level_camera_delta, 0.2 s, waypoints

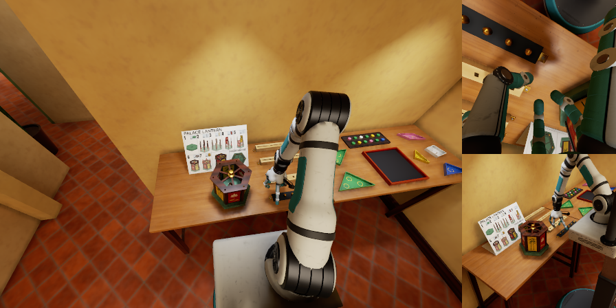R 245 872 502, 0 100 0, -95 0 31, 40, tips 0 -28 146, 113 -37 129, 16 23 146, -16 22 147, -113 -36 129. Base. Camera 1816, 0 76 64, 100 0 0

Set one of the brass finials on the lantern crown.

R541559486500515500501t500500500i500500500m501500500r500500500l501500501 B500501500
